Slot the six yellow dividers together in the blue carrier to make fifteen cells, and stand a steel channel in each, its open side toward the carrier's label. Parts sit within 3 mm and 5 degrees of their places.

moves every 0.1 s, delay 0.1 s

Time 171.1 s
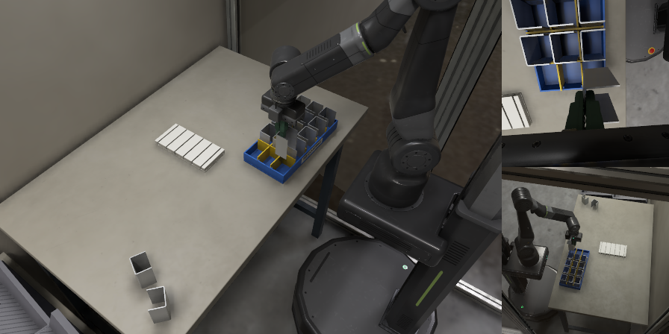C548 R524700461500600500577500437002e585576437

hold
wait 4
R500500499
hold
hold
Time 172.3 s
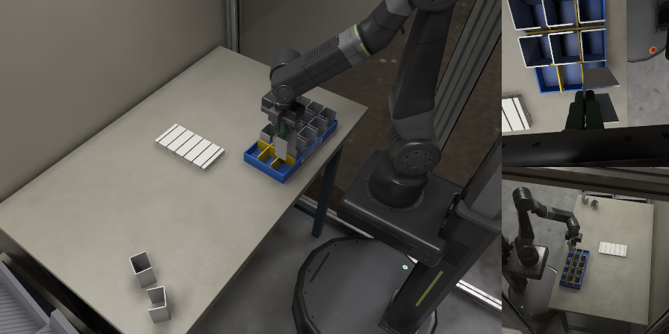C548 R524702461500600500577500436002e584576438

R500531500
R501534500
R501531500
R501525500
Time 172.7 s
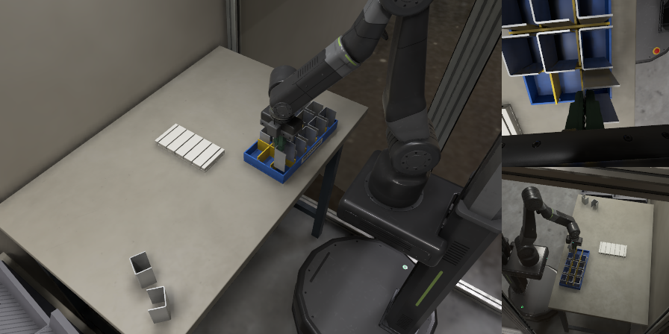C548 R523715461500600500577500437002e572579439

R501518500
R501510500
R501504500500500500522
R501501500
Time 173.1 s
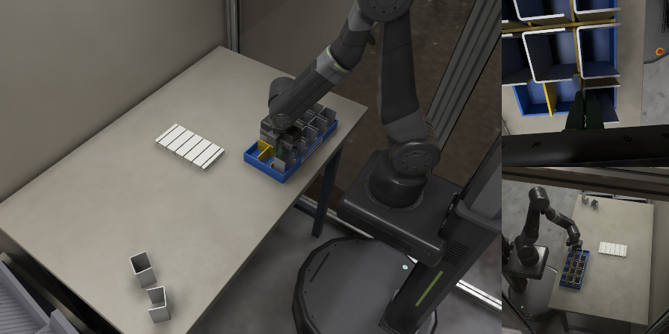C548 R523722461500600500577500437002e563583440

hold
hold
R501501500500500500500
hold
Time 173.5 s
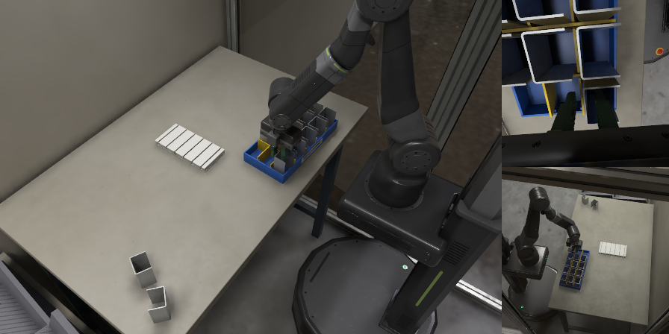C548 R523723461500600500577500436024e563583440

R501498500
R501493500
R500486500
R497475496500499500500
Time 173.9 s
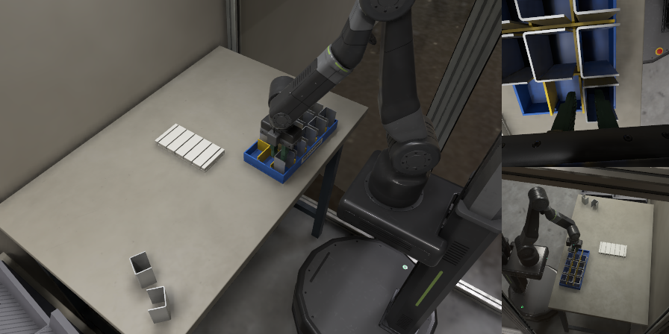C548 R523721461500600500577500437024e564582440

R490467490500496500500
R476471476500491500500
R462482462500486500500
R454493454500483500500
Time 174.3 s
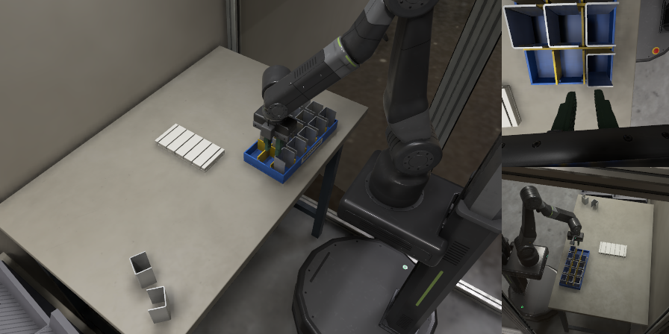C548 R516709454500600500583500444024e573579437

R453498452500483500500
R453500452499483500500
R453501453499483500500
R453502453499483500500
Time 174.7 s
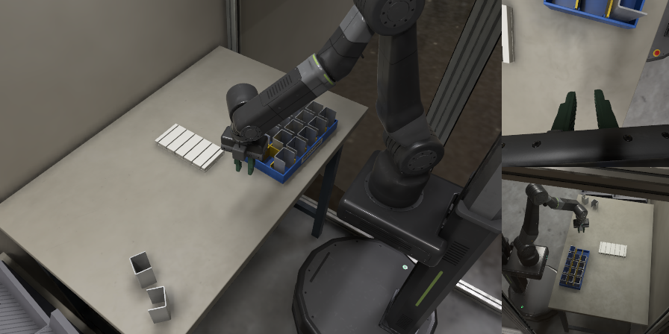C548 R495708433500600500594500467024e563583429

R453502453499483501500
R453501453499483501500
R454500453500483500500
R454501453500483500500
